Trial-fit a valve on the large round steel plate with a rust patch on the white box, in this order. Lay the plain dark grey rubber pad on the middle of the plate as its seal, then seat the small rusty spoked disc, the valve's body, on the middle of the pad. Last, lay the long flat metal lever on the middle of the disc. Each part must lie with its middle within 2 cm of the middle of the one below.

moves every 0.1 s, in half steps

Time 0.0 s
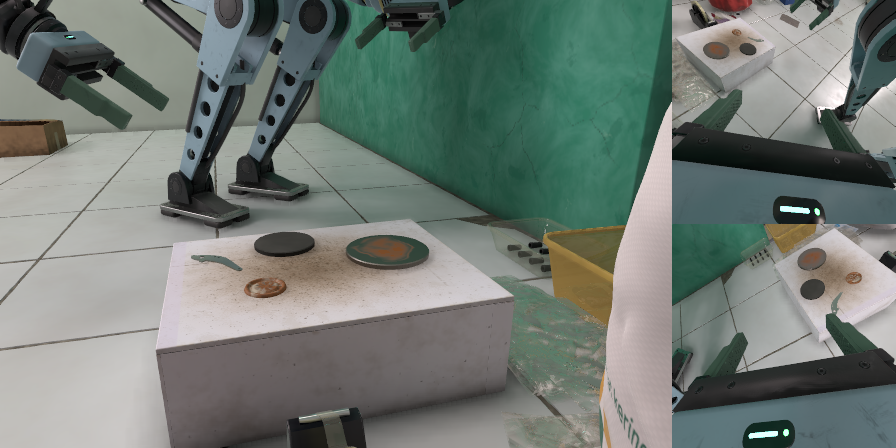C518 R441513408580560501495509401110e370415440 L522491479438552441428494569110e504451568

hold
R500506500 L500506500
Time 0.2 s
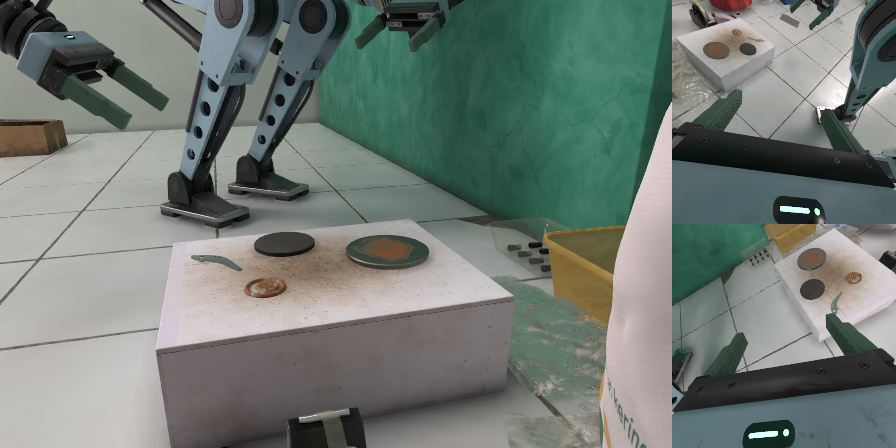C518 R441513408580560501495508401110e370415440 L522491479438552441428494569110e504451568

R498520502e505524513 L498522500e503520504
R498536502e506542521 L498538500e505540505
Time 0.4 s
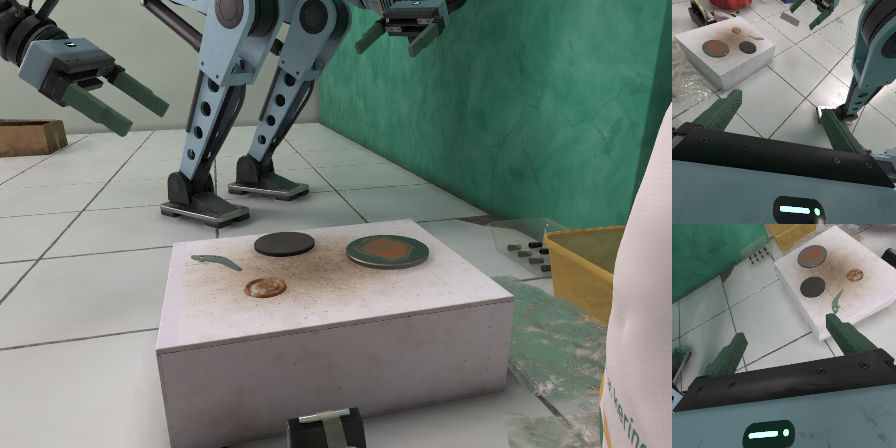C518 R441515408580560501495509400110e370417441 L522493479438552441428494569110e505452568

R500548500e510552519 L500548500e507548505
R502550498e515556515 L502550500500500500500e507544503
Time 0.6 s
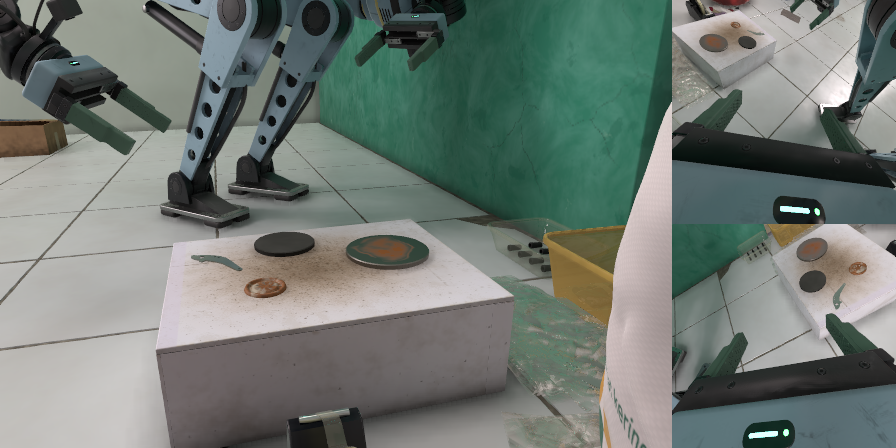C518 R441522408580560501495509401110e372423443 L522500479438552441428494569110e505457569

R500546498e513550514 L502546500e507542503
R500542500e510546512 L502540500e507540505
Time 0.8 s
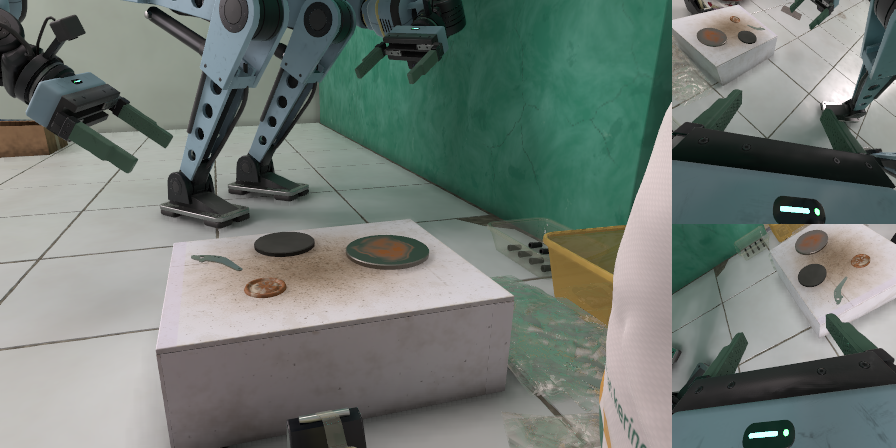C518 R441527408580560501495509401110e373429444 L522505479438552441428493569110e506462569

R502534500e506540511 L502532500e505538507
R502520500e502526512 L500518500e505528507
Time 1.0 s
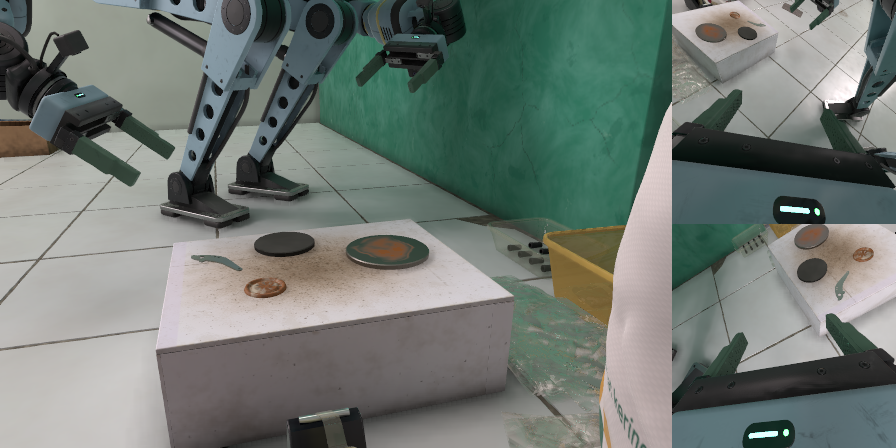C518 R441530408580560501495509401110e374433446 L522508479438552441428493569110e507466569

Re501512508
hold
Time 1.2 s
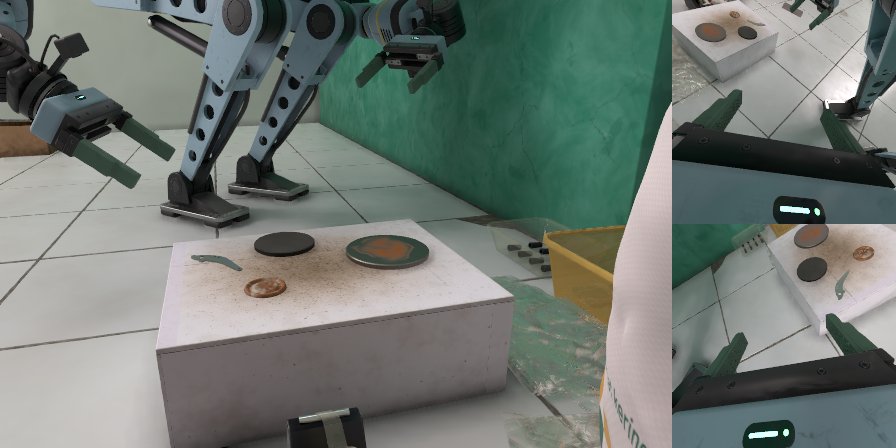C518 R441530408580560501495509401110e374435447 L522508479438552441428494569110e507468570

L500502500
hold
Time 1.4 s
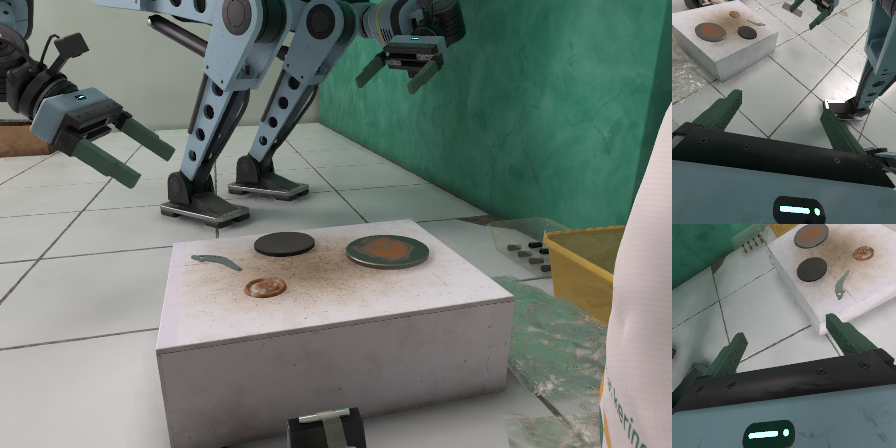C518 R441530408580560501495509401110e374435447 L522509479438552441428494569110e507468570

R500500500500500500488
R511500494500506502500
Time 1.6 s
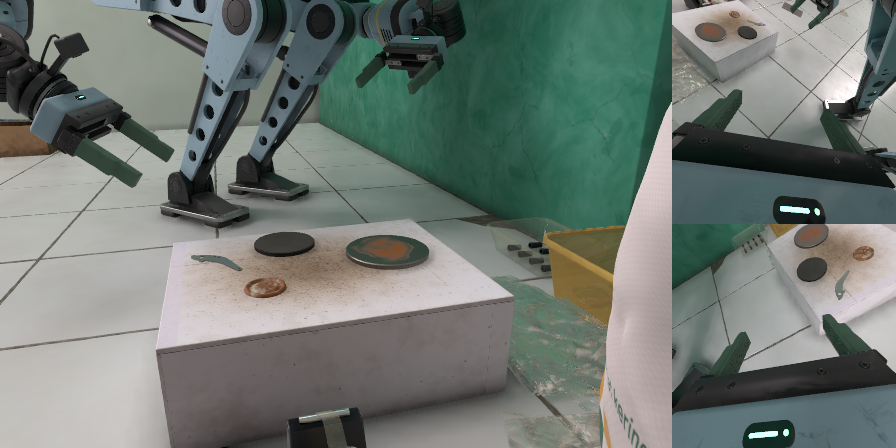C518 R441530408580560501494509401098e374435447 L522509479438552441428494569110e507468570

R529500482501516504500
R554500471501528506500
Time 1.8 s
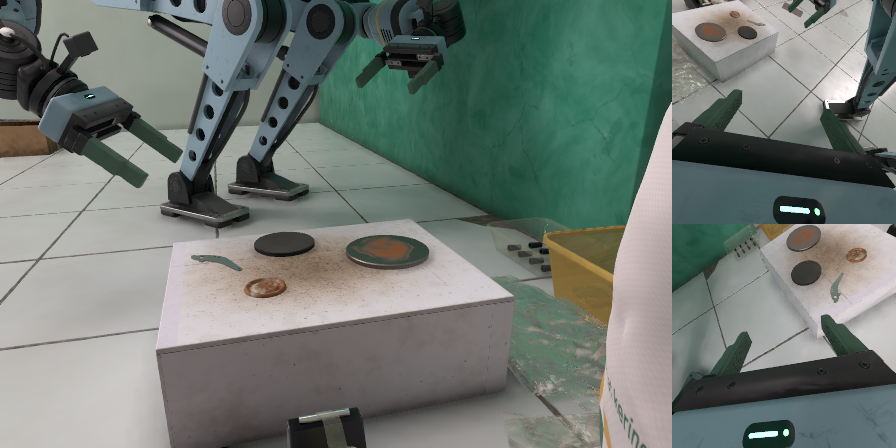C518 R445530405578562495486509401098e374435447 L522509479438552441428494569110e507468570

R572500460500542510500
R577500455500550512500
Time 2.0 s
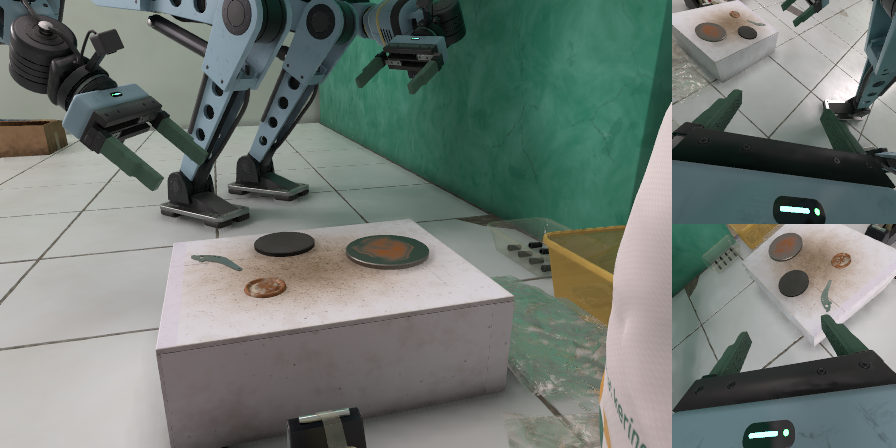C518 R454530401574565482469508405098e375436445 L522509479438552441428494569110e507468570

R575502457500552510500
R571504458500552508500e528514423
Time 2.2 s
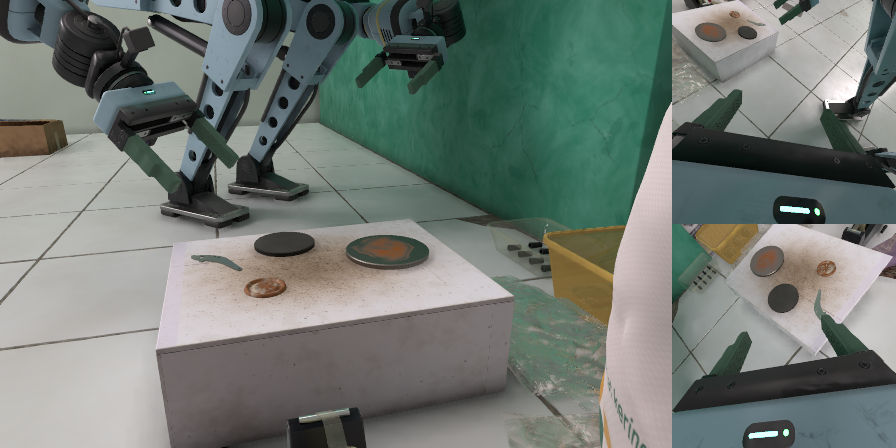C518 R462531396567567468451507413098e377437438 L522509479438552441428494569110e507468570

R571510456500556510500e549534434
R573520454501560514500e572558460
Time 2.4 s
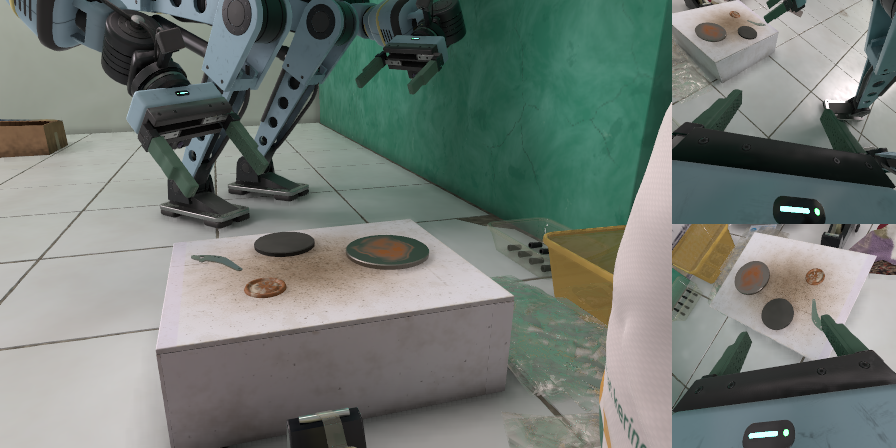C518 R471532392556570455434505425098e382440431 L522509479438552441428494569110e507468570

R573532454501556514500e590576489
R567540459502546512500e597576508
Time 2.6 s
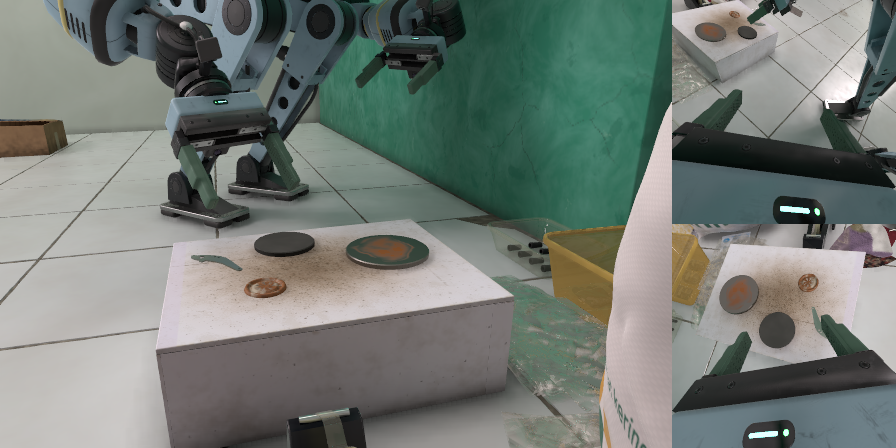C518 R479536387542572446420502440098e392448430 L522509479438552441428493569110e507468570

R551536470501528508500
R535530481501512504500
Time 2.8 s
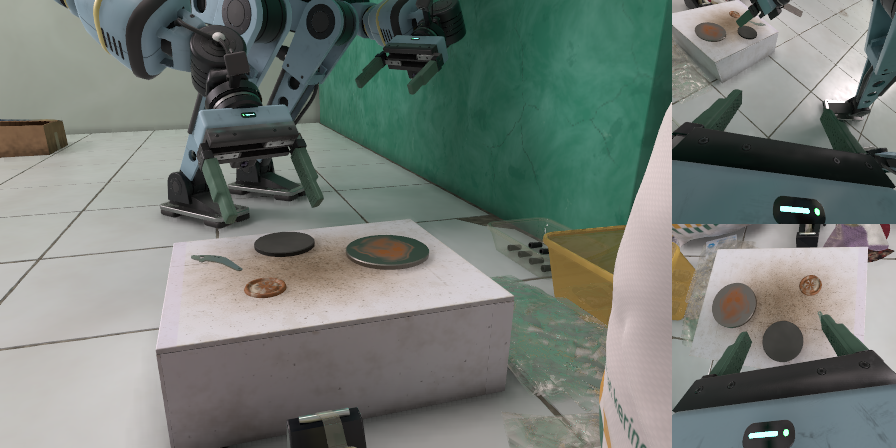C518 R484540384536574443415500447098e401455431 L522509479438552441428493569110e507468570

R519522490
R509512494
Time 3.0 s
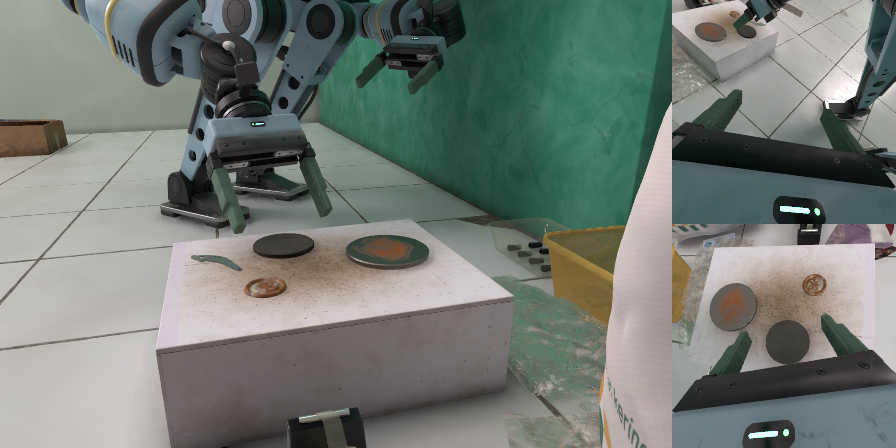C518 R486542383535574443415500448098e404457431 L522509479438552441428493569110e507468570

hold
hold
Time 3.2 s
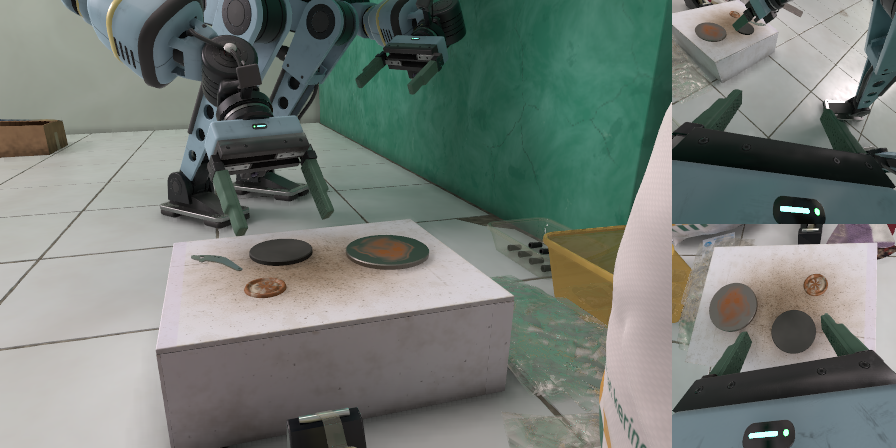C518 R486542383535574443415500448098e405457431 L522509479438552441428494569110e507468570

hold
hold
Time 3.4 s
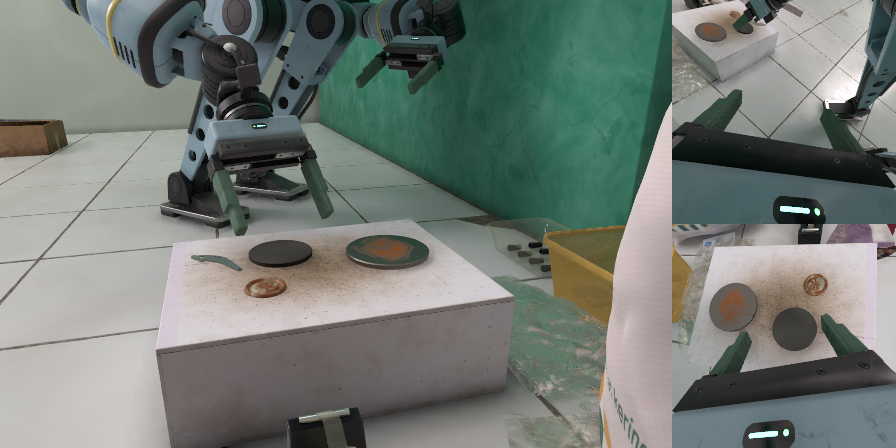C518 R486542383535574443415500447098e405457431 L522509479438552441428494569110e507468570

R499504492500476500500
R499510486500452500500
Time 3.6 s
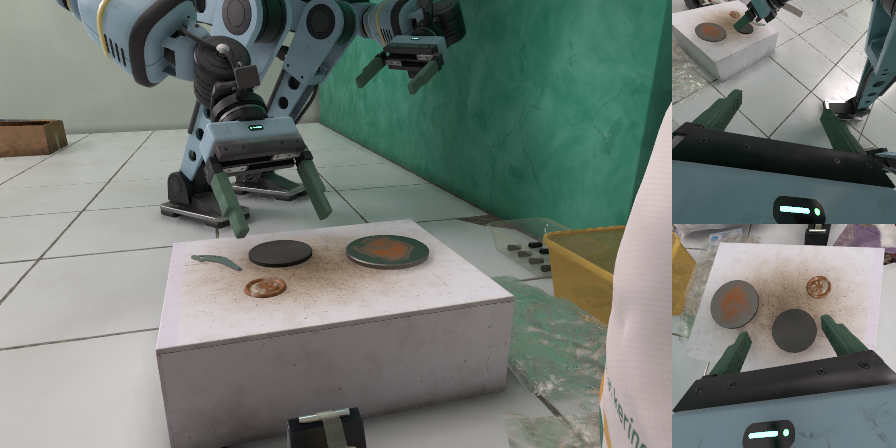C518 R486542383539574445419500442098e404456428 L522509479438552441428494569110e507468570

R500516488500440502500
R501516496502440502500
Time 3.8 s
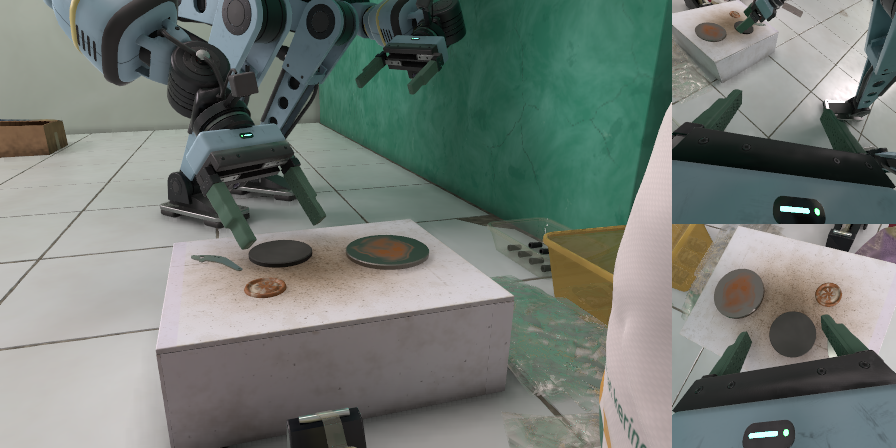C518 R486544381552574458438499421098e403452420 L522509479438552441428494569110e507468570

R500514498502456500500
R498512498502474500500
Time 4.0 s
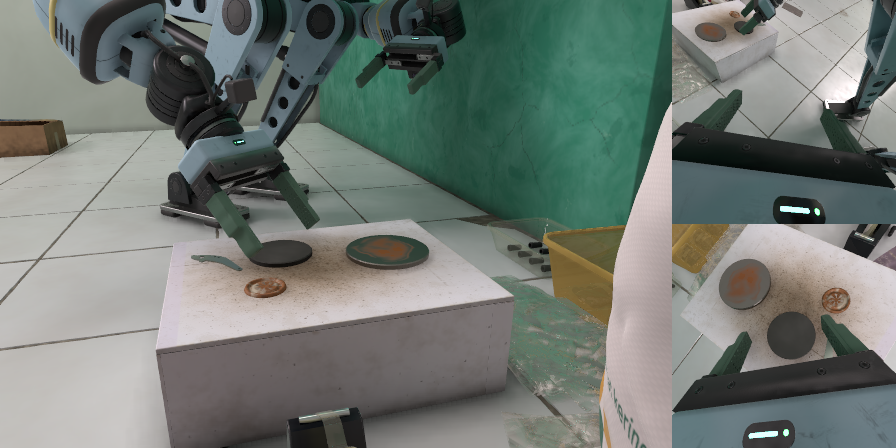C518 R486546381558574466450500414098e403449415 L522509479438552441428494569110e507468570

R498508500
R500502500500496500500
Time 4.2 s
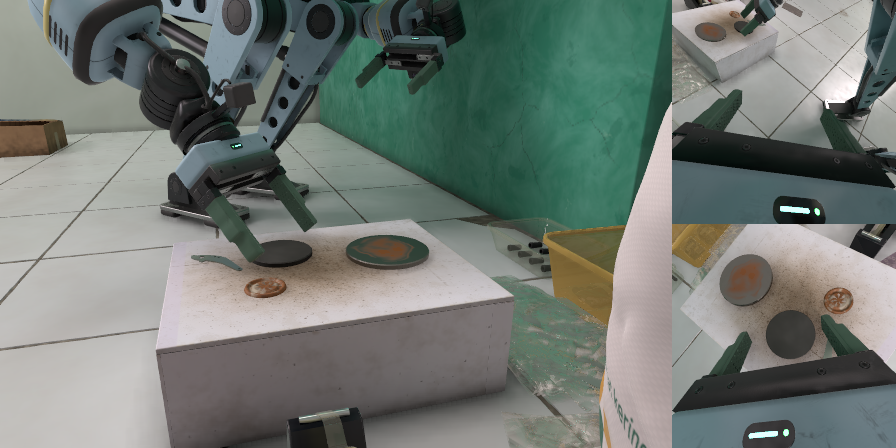C518 R486547381559574468452500412098e403448413 L522509479438552441428493569110e507468570

hold
hold
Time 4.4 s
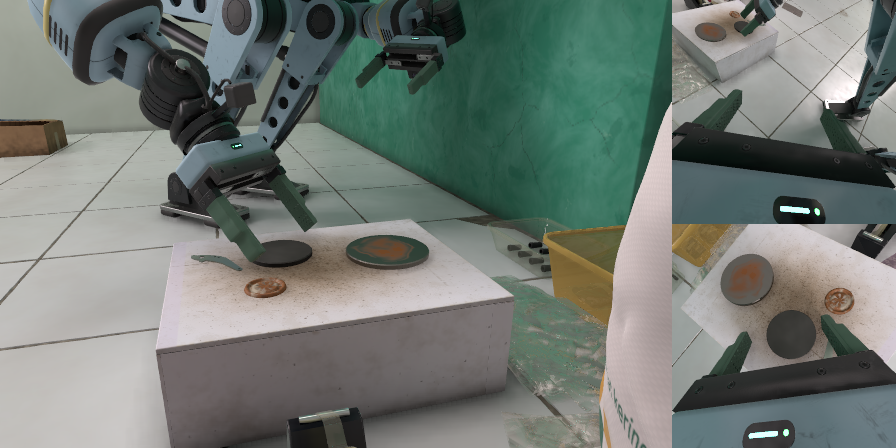C518 R486547381559574469453500412098e403448413 L522509479438552441428493569110e507468570

R500508492500502500488
R500514488500502500462
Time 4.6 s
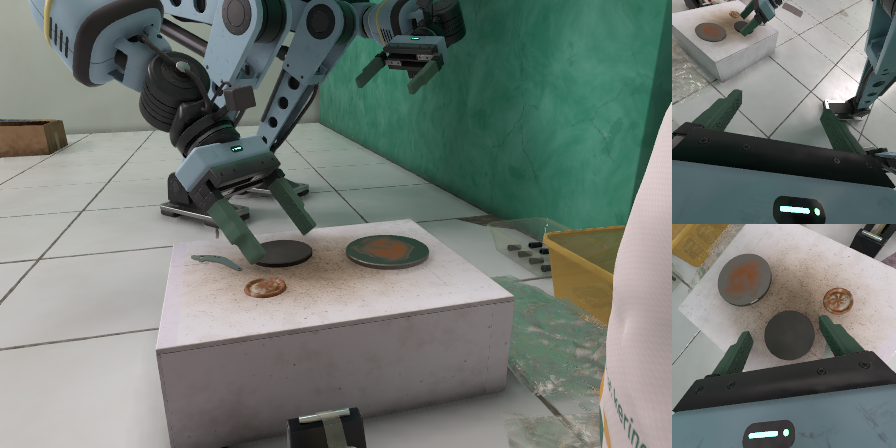C518 R486548380559574468452500412085e404449414 L522509479438552441428494569110e507468570

R500510492
hold
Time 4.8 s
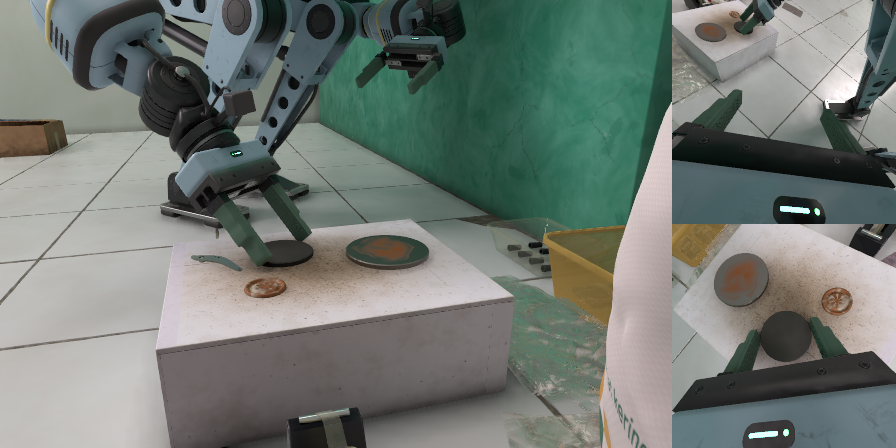C518 R486548379559574468452500412069e405450414 L522509479438552441428494569110e507468570

hold
hold
hold
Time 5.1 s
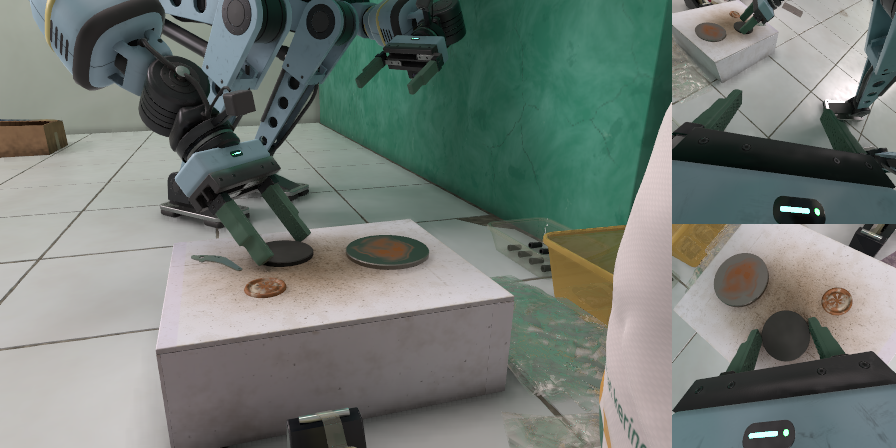C518 R486548379559574468452500412066e405449414 L522509479438552441428494569110e507468570

hold
R508484499500498500494
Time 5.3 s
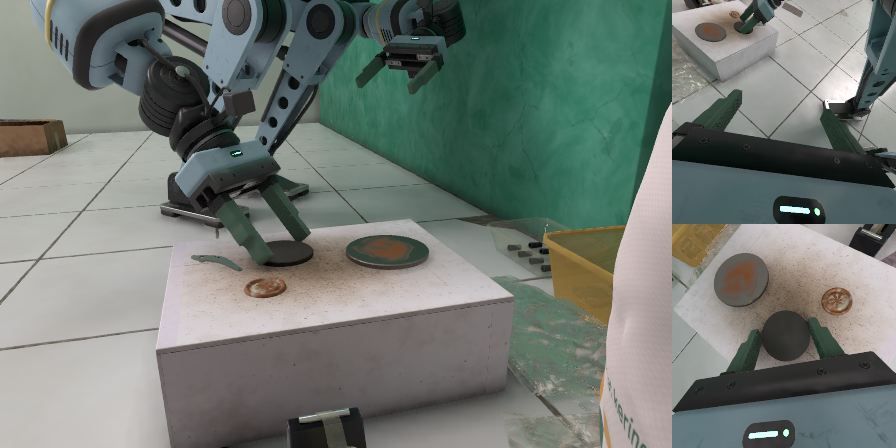C518 R486548380559574468452500412066e405449414 L522509479438552441428494569110e507468570

R518466501
R543460500500492500500
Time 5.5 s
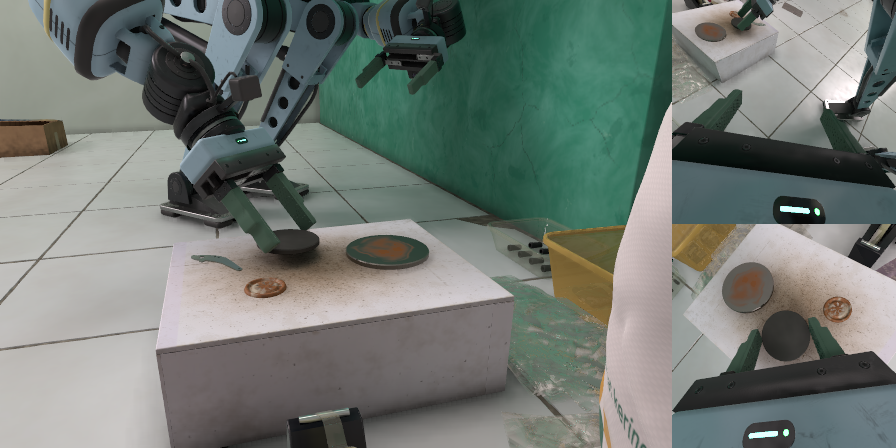C518 R489544380559574469454500411066e404447411 L522509479438552441428494569110e507468570

R565464502500488500500
R584478500500484502500
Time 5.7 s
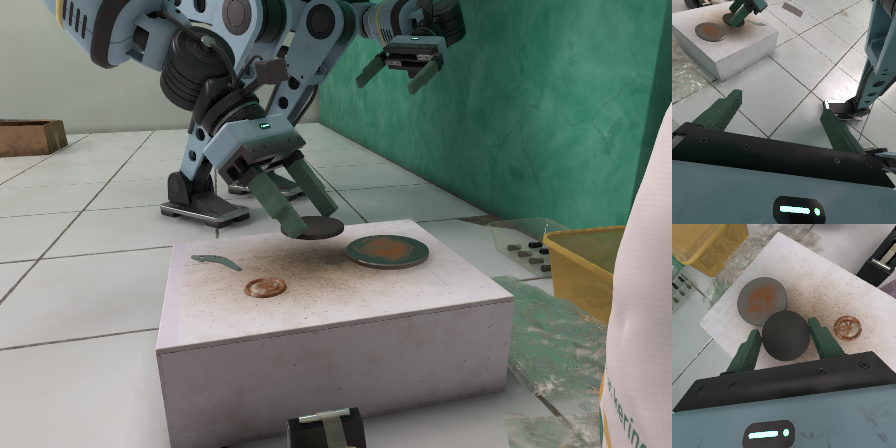C518 R497540380561574472458500409066e408445405 L522509479438552441428494569110e507468570

R592496501500482502500
R583514498500484500500
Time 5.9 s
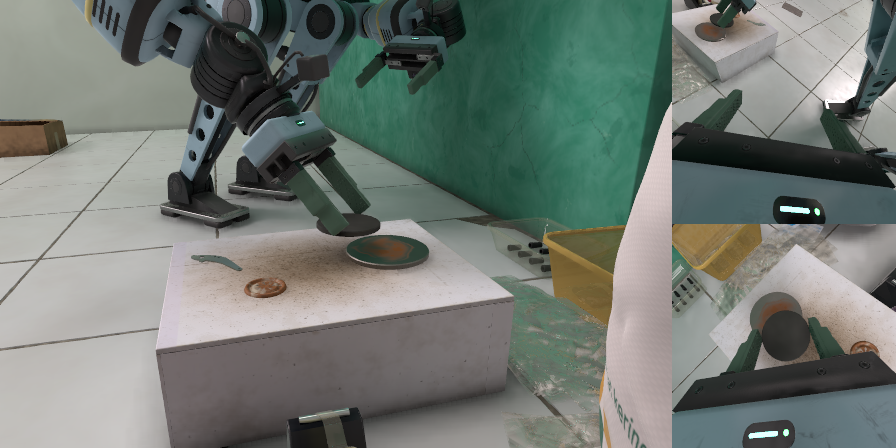C518 R507541380562574476465499406066e416445400 L522509479438552441428493569110e507468570

R567524501500488500500
R545526500
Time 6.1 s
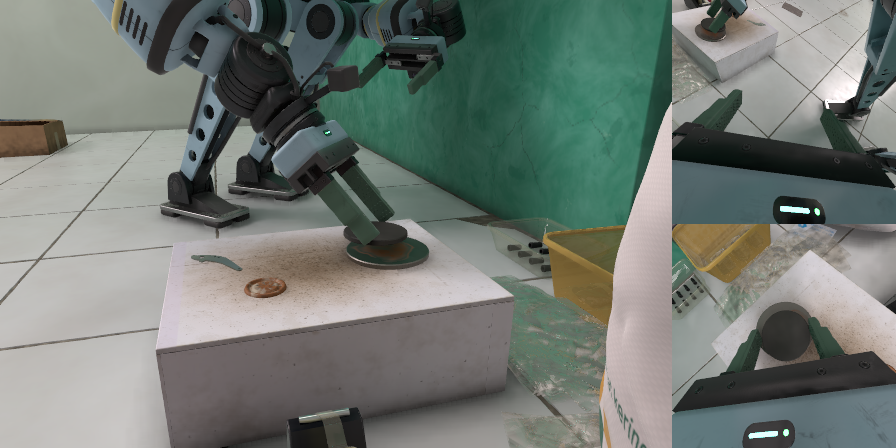C518 R514543380563574478468499405066e424447399 L522509479438552441428493569110e507468570

R522524500
R508518500
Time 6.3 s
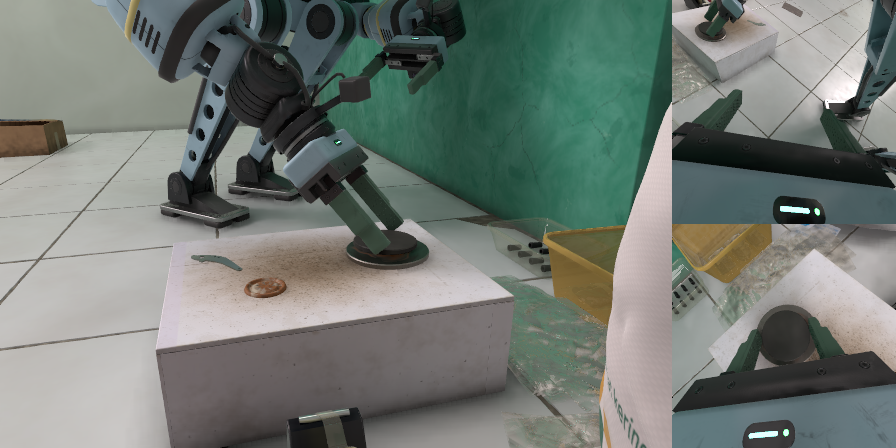C518 R516546380563574479468500405066e427449401 L522509479438552441428494569110e507468570

R502510502
R500504500
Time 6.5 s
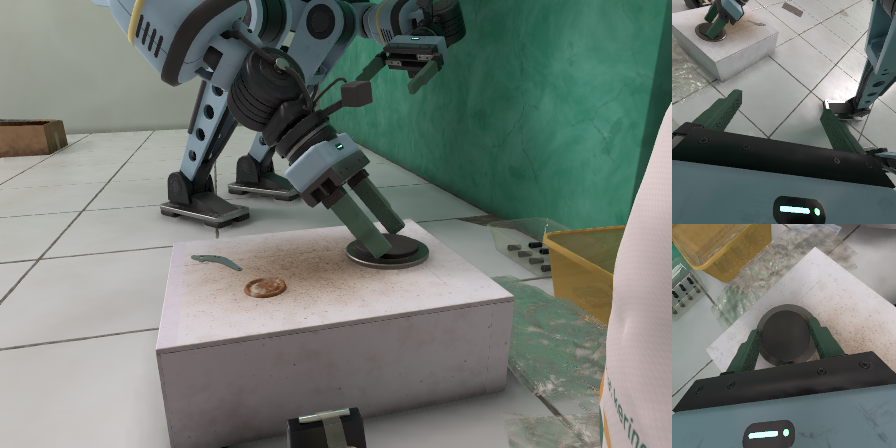C518 R516547380563574478468499405066e428449401 L522509479438552441428494569110e507468570

hold
hold
R500502500500500500517
